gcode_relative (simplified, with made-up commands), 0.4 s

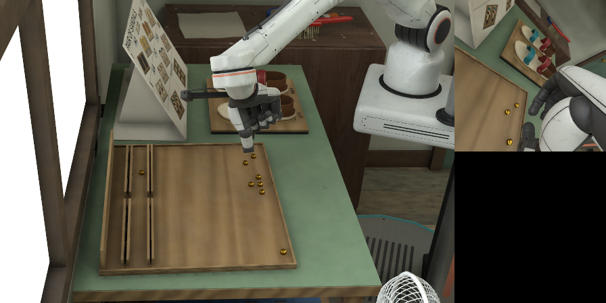R 390 456 87, -22 -5 -97, 15 -99 1, 5, tips 24 48 155, 25 85 156, 9 62 106, -14 57 94, -30 56 85. Base. Camera 86 1765 923, 23 -81 -54, -96 -29 4

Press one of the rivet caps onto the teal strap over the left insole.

G91 G1 X-15.7 Y39.2 Z-20.9 A0.1 B-1.2 C-0.7 S4.5
